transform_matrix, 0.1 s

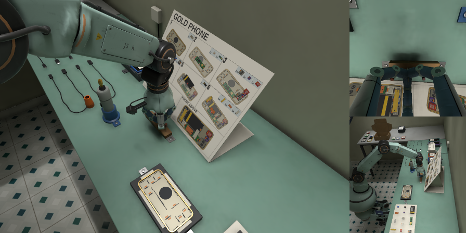R 535 -180 32, 0 -1 -100, 91 42 -1, 0, tips 0 -6 131, 7 3 132, -7 3 132. Base. Camera 123 -350 561, 64 19 -75, 29 -96 1
matrix: -0.417 0.909 -0.005 0.535 0.909 0.417 -0.005 -0.180 -0.003 -0.006 -1.000 0.032; gripper: 0.000; thumb: 0.000 -0.006 0.131; index: 0.007 0.003 0.132; middle: -0.007 0.003 0.132
base: 0.000 0.000 0.000

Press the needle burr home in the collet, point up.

matrix: -0.417 0.909 -0.005 0.535 0.909 0.417 -0.005 -0.180 -0.003 -0.007 -1.000 0.032; gripper: 0.015; thumb: 0.000 0.010 0.117; index: -0.016 -0.010 0.107; middle: 0.016 -0.009 0.107
